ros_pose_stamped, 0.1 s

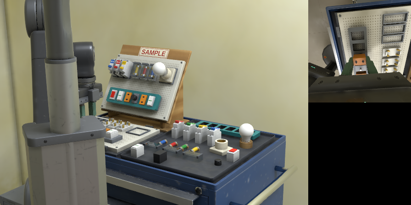R 530 -195 68, 0 0 -100, 54 -84 0, 35. Base. Camera -986 140 547, 90 -34 -26, -36 -93 -2
pose: {position: {x: 0.5304, y: -0.1948, z: 0.0676}, orientation: {x: 0.959, y: 0.283, z: 0.000, w: 0.001}}
gripper: {position: 0.0347}
base: {forward: 0.0000, left: 0.0000, turn_left: 0.000}

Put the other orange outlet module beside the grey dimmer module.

pose: {position: {x: 0.5312, y: -0.1940, z: 0.0638}, orientation: {x: 0.959, y: 0.283, z: 0.000, w: 0.001}}
gripper: {position: 0.0003}
base: {forward: -0.0001, left: 0.0002, turn_left: 0.000}
